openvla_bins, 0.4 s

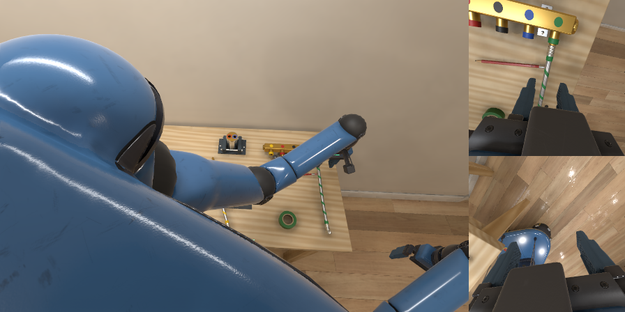R 535 335 682, 0 50 87, 75 58 -33, 94. L 332 26 832, 1 48 88, 100 2 -3, 37. Base. Head 42 60. Camera 840, 0 -50 -87

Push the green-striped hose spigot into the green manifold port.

128 128 128 128 128 128 255 127 129 111 128 128 128 101 128 128 128 128 128
